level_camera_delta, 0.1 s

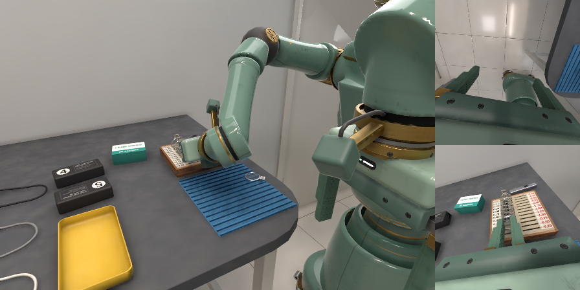R -64 295 610, -41 44 80, 89 0 46, 13. L 157 222 218, 0 100 0, -33 0 94, 110. Camera 358, 0 42 91, 100 1 0

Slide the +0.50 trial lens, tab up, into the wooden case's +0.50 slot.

R500504500500500500497 L500500500500500500500
